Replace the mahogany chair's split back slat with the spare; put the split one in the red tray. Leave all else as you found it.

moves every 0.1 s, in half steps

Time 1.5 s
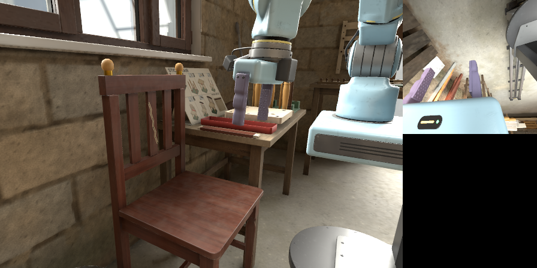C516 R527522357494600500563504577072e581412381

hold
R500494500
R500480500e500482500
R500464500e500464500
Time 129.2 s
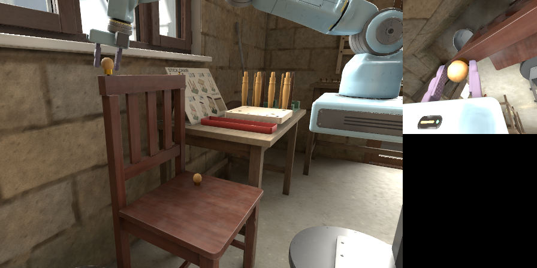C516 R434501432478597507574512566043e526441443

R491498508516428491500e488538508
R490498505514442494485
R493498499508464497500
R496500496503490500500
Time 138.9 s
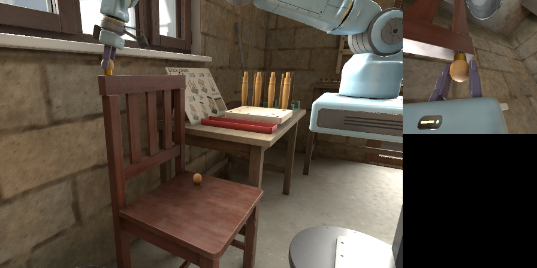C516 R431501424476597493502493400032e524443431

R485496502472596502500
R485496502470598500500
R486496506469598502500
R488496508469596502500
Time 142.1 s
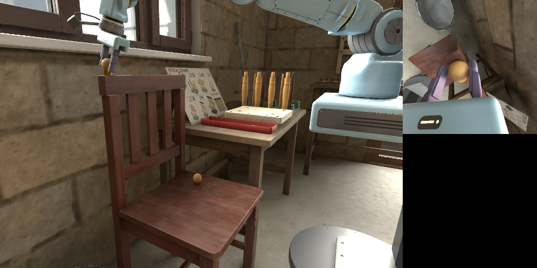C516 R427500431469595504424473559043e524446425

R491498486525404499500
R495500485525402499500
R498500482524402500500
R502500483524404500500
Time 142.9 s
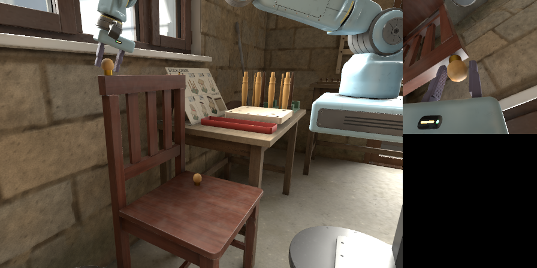C516 R427500424471595493440476424043e524445429

R514506491525402499500
R517504493524404500500
R517504496524402500500
R518504500526402501500
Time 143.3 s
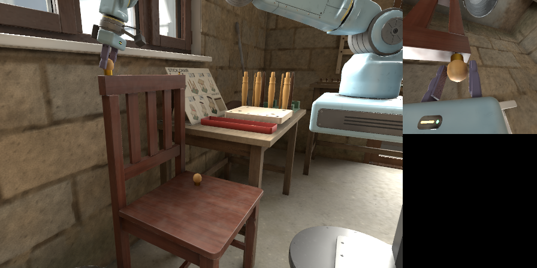C516 R431501423477597491508493401043e524444431

R517504505526404501500
R516504506525404499500
R515504510525404499500
R513504512525402499500
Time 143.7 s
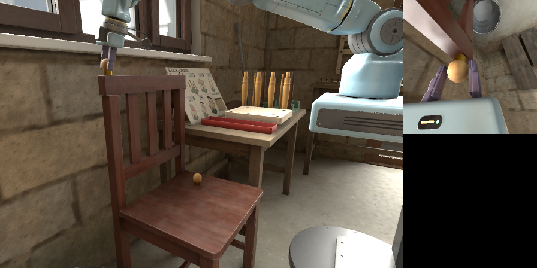C516 R434502425482598494572509431043e525442432

R511500515526400501500
R507502517526398501500
R505502518525398499500
R501502520525400499500
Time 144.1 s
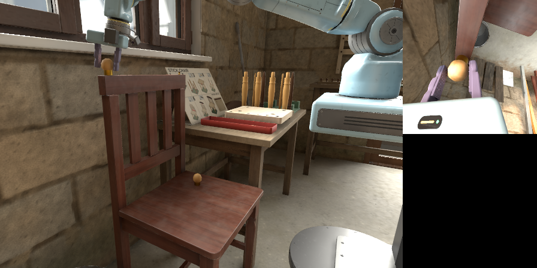C516 R436502428484599500599516502043e525442435

R497500519527400500500
R494498519526400501500
R491498516524402500500
R488498513523408499500
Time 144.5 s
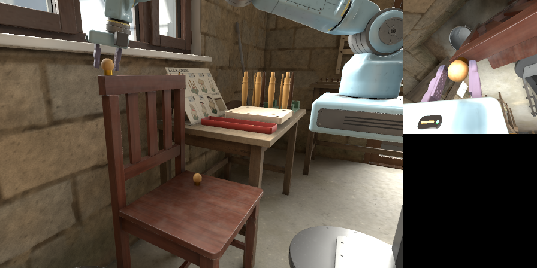C516 R434502432481598505570510571043e525442436

R489498506520428499500
R492498500513452501483
R494498497506478500500
R499500499499504499500
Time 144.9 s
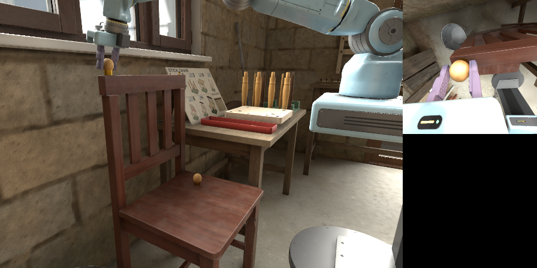C516 R433502433480598507546503589032e524444436

R504502496492530500500
R507502493485558502500
R509502490477584501500
R509502487473598500500
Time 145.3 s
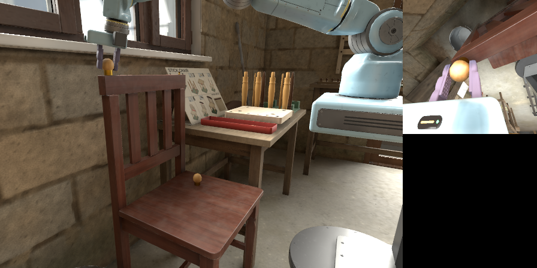C516 R434502431483598505582511556032e524444435

R506502484472602502490
R502502483473602503500
R499500483473600503500
R496500483473598503500
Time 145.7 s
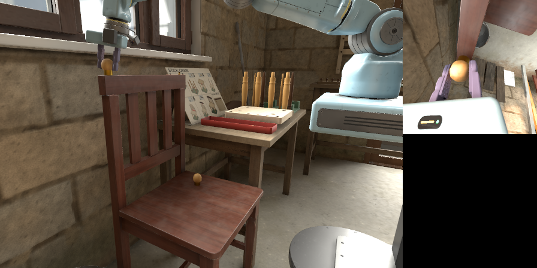C516 R435502428485599499597515481032e524444434

R493498483473598503500
R489498485475596501500
R488496487475598501500
R487496488475598501500
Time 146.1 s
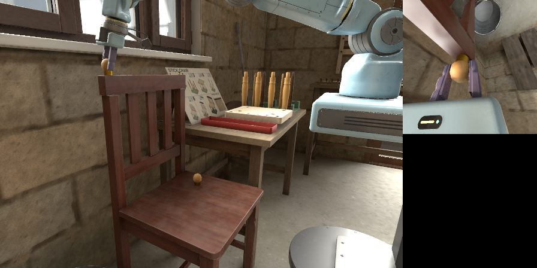C516 R434502425481598494559506419031e524443433

R484494491475596501500
R484494494473596500500
R483494495470596500500
R483496498469596502500
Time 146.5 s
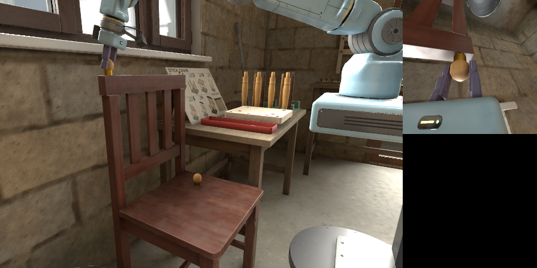C516 R431501424475597494490492401032e524443430

R485496502469596502500
R485498505469596502500
R485498508468598503500
R488498511469598505500
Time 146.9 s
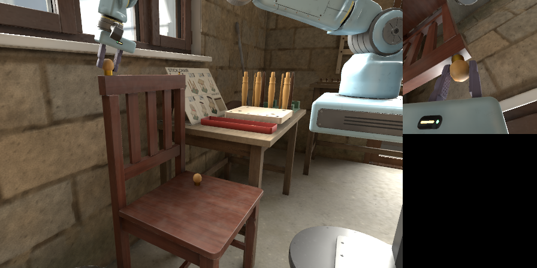C516 R428501426471596496428475435033e524445428

R489498512472596504500
R492498515472596504500
R495498514472596504500
R498498514473598503500
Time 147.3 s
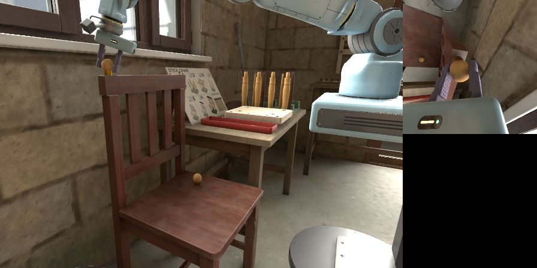C516 R427500429469595500405469504033e524445427

R501500514473600503500
R504500514473602503500
R508500512475602501500
R510502509473600500500
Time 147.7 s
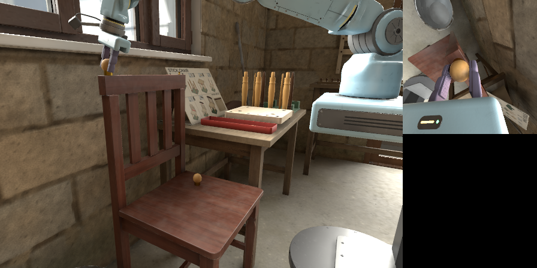C516 R428501432470595507436475573033e524444423

R513502506472600499500
R514502502469602499500
R514504502472598499500
R511504499479580500500
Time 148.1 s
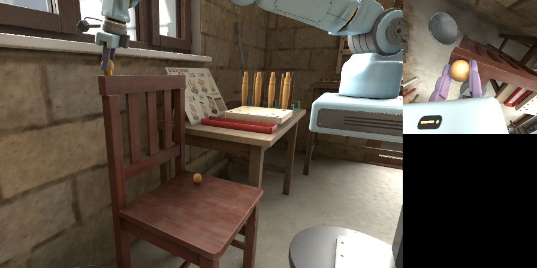C516 R431501433476597508501492600032e524446421

R508502497486558501500
R505502497492530500500
R504502498497512500500
hold
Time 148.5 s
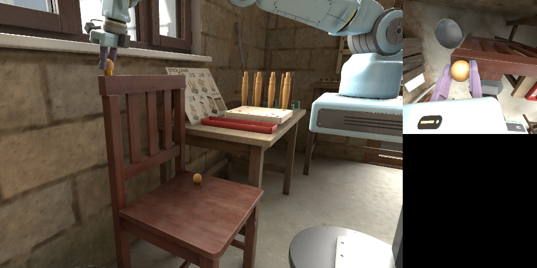C516 R431501433477597507519497598032e524446421

hold
R503502500500502500514
R503500503500502500522
R506492505
R507478504500502500518e507476504
